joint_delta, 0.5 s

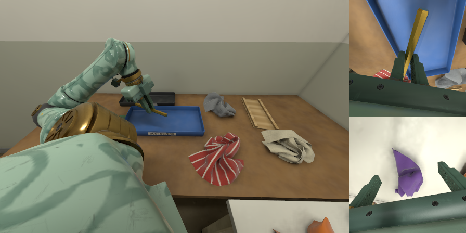R joints 123 94 -70 141 -121 148 173, 302 -360 182, 0 1 -100, 0 100 1, 110. L joints -42 51 91 138 152 -133 5, 269 453 118, 25 -17 -95, 83 55 13, 13. Torso joints 176. Base. Head 62 42. Camera 182 74 414, 35 66 -67, 88 -47 0

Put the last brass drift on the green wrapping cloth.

R500501500501500500500500 L499500502500501500500495 B461467669 E500500
